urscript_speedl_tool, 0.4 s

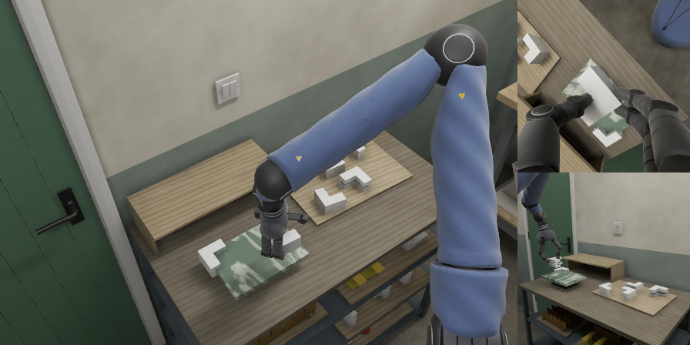R 9 1088 832, 7 97 21, -25 22 -94, 37, tips 0 -30 176, 15 29 178, -15 29 178. Base. Camera 1305, -3 71 71, 100 4 0

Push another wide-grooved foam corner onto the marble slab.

speedl(in_tool([-0.118, 0.203, -0.002, 0.01, -0.02, -0.07]), a=5)
rq_move(218)
set_thumb([0.000, 0.000, 0.000])
set_index([0.000, 0.000, 0.000])
set_middle([0.000, 0.000, 0.000])
set_base([0.000, 0.000, 0.000])
